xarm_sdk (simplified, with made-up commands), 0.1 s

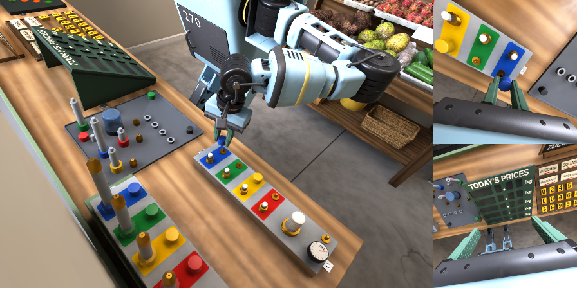R 438 -193 374, 0 0 -100, 0 -100 0, 110. L 354 385 77, 0 0 -100, 30 -96 0, 25. Base. Camera 739 676 575, -53 -43 -73, -72 68 12
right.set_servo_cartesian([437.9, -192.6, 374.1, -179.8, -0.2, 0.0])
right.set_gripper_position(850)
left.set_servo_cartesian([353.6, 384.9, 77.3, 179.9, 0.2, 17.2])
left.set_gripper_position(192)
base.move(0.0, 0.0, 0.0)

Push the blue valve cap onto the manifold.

right.set_servo_cartesian([438.3, -192.9, 373.9, -179.9, -0.2, 0.0])
left.set_servo_cartesian([353.5, 395.3, 73.3, 180.1, 0.2, 17.2])
left.set_gripper_position(121)
